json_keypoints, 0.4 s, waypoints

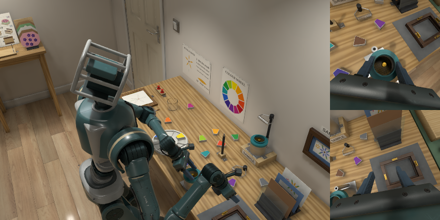R 391 -438 172, 51 -8 -85, -13 -99 1, 60. L 350 -196 96, 43 -40 -81, -69 -73 0, 59. Base. Camera -235 -1057 1265, 37 71 -60, 87 -48 -4
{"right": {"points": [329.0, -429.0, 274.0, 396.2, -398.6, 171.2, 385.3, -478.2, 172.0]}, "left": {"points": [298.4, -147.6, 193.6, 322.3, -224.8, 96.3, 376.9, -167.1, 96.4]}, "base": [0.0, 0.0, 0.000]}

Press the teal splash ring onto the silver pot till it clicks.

{"right": {"points": [330.8, -430.6, 273.0, 397.8, -400.1, 170.1, 386.9, -479.6, 170.7]}, "left": {"points": [301.1, -149.5, 182.1, 327.0, -219.7, 82.6, 372.7, -171.4, 82.7]}, "base": [-0.1, 0.0, 0.000]}
